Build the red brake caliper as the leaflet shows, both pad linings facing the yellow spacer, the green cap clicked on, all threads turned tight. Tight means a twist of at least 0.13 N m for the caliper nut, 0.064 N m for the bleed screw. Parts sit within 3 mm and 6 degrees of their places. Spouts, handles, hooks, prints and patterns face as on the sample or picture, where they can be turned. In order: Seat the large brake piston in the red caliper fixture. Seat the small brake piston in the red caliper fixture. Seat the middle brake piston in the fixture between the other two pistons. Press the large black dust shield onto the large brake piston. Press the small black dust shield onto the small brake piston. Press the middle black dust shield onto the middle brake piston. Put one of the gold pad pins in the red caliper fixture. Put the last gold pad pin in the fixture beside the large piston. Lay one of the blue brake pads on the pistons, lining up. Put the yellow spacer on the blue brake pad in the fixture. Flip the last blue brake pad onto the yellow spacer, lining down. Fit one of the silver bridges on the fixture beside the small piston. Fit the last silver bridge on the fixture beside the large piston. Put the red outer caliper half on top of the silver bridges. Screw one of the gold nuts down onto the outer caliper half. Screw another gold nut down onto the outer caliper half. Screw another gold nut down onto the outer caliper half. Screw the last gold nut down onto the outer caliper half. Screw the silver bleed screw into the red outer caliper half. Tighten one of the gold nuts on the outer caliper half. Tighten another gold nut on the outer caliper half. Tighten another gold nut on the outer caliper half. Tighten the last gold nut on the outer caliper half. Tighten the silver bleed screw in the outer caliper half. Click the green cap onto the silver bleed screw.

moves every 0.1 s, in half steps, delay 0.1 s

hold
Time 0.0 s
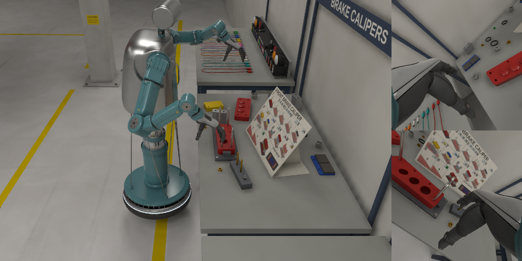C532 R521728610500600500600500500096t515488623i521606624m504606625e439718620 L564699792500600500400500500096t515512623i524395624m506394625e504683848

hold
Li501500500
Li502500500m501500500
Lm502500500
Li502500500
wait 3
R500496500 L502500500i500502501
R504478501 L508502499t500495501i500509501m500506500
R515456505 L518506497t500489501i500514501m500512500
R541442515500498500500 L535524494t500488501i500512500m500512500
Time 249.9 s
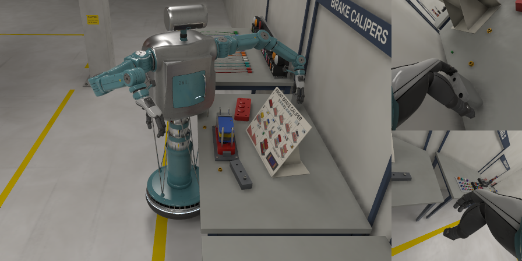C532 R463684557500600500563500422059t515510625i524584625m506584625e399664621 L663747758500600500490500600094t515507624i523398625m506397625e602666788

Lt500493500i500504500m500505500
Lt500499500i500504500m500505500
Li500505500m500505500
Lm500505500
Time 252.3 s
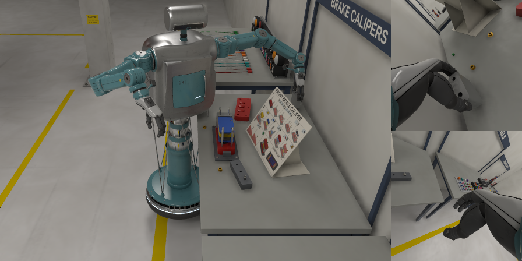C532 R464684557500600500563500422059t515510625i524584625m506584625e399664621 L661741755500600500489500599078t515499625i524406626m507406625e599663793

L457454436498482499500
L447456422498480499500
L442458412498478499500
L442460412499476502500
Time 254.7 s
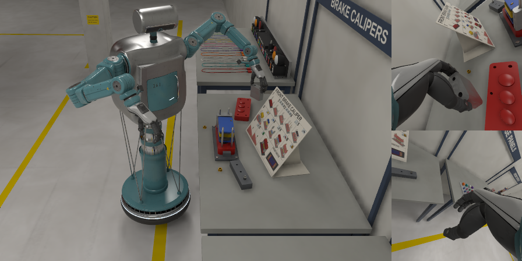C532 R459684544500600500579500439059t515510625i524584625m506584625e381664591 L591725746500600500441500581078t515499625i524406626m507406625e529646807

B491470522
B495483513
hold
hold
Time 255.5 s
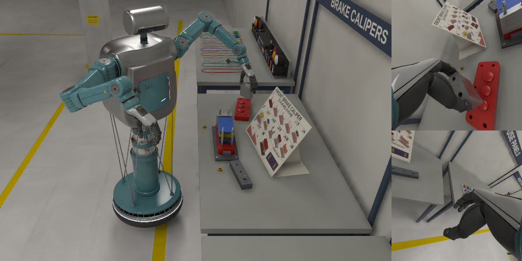C532 R458684542500600500582500443059t515510625i524584625m506584625e379664585 L582725749500600500438500578078t515499625i524406626m507406625e517646807

hold
L499494492
L496492482
L496488470500498500500
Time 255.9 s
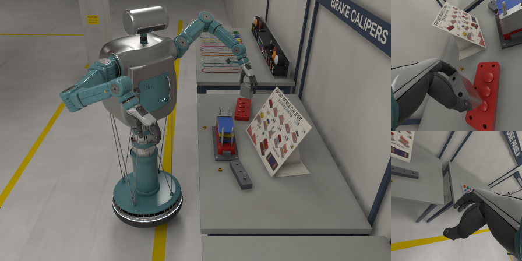C532 R459684542500600500582500443059t515510625i524584625m506584625e379664585 L582725748500600500437500578078t515499625i524406626m507406625e517645807

L495486462500496500500
L493482448500490500500
L492480435500484500500
L489476419500476500500
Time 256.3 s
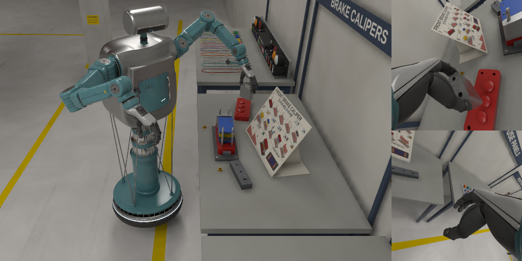C532 R458684542500600500582500443059t515510625i524584625m506584625e379664585 L581722737500600501432499574078t515499625i524406626m507406625e521643804

L488472403500470500500
L488468396498464499500
L491466393497462498500
L492464391497462498500
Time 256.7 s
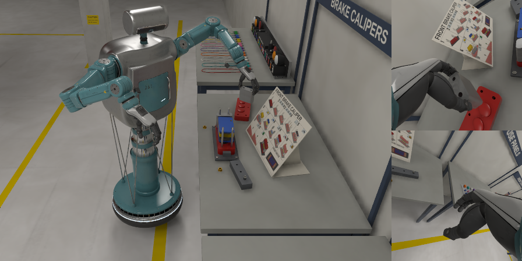C532 R458684542500600500582500443059t515510625i524584625m506584625e379664585 L578716716499600500417499556078t515499625i524406626m507406625e533655797

L490464390498462499500e580642402
L489466391500462500500t503469498m499516499e574630369
L487466390501462498500e563600343
L485470391501462498500e547566334
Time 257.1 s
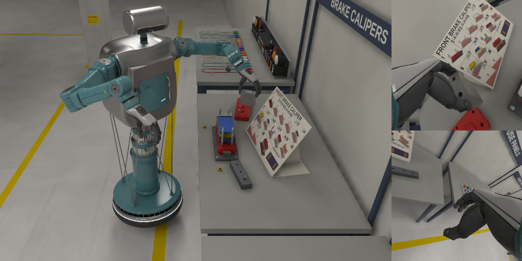C532 R459684542500600500582500443059t515510625i524584625m506584625e379664585 L576710693500600499405500531078t516499625i524406626m506406625e548681772

L482472391500464500500e532534338
L475474391500466500500e521500350
L469478392501468498500e513472362
L462484394501476498500e503456379
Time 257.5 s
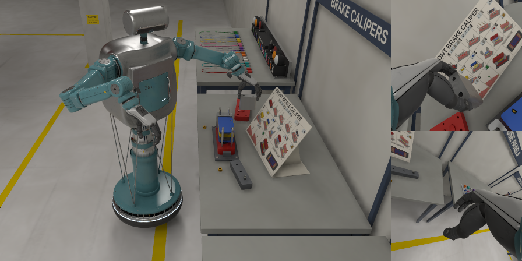C532 R459684542500600500582500443059t515510625i524584625m506584625e379664585 L572705670500600500400500505078t517499625i524406626m506406625e553683740

L456490397500486500500t500469498e495452393
L449494400e487450405
L442496402e481448410
L436496408e474446413
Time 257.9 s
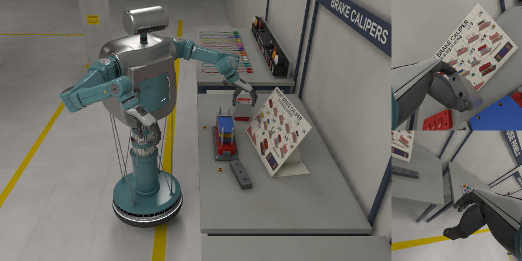C532 R459684542500600500582500443059t515510625i524584625m506584625e379664585 L563704651500600500400500499078t516499625i524406626m506406625e551676723

L432496412e467446415
L436496420e463448424
L443496432e460454432
L456496449e466464451
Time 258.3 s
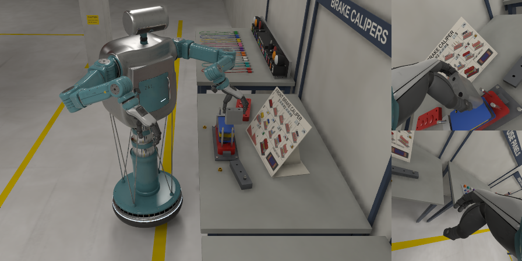C532 R458684542500600500582500443059t515510625i524584625m506584625e379664585 L548704632500600500400500499078t516499625i524406626m506406625e543663702

L468496465e474472467
L486496482t499469498m500515499e488482486
hold
L499496502
